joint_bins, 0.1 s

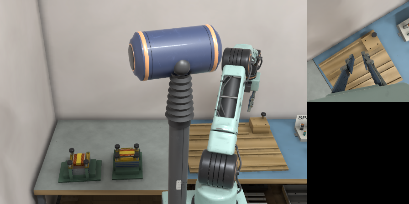R joints 19 46 -6 70 7 51 -8, 654 -249 149, 21 -6 -98, -31 -95 -1, 30. Torso joints 347. Base. Camera -963 244 1170, 85 -4 -52, -6 -100 -1

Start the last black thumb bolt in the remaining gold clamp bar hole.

133 140 126 106 128 137 132 51 128 128 128 128
